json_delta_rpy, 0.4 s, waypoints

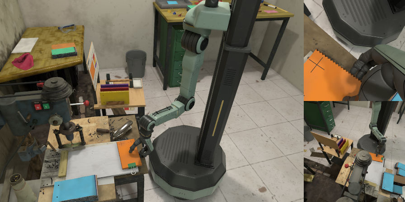R 322 301 469, 58 33 -74, -64 -37 -67, 52, tips 20 21 148, 31 94 150, 8 91 150, -13 48 79. Base. Camera 60 1142 1561, 16 -77 -62, -97 -23 3

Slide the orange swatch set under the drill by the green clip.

{"arm": {"position": {"x": -13.5, "y": -8.3, "z": 30.0}, "rotation": {"roll": -0.1, "pitch": -0.2, "yaw": -0.1}, "grip": 0.44, "thumb": {"thumb_x": 0.0, "thumb_y": 0.7, "thumb_z": 0.4}, "index": {"index_x": 0.3, "index_y": -2.3, "index_z": 0.3}, "middle": {"middle_x": 0.0, "middle_y": -0.1, "middle_z": 0.0}, "ring": {"ring_x": 0.0, "ring_y": 0.2, "ring_z": 0.5}}, "base": {"forward": 0.0, "left": 0.0, "turn_left": -0.1}}
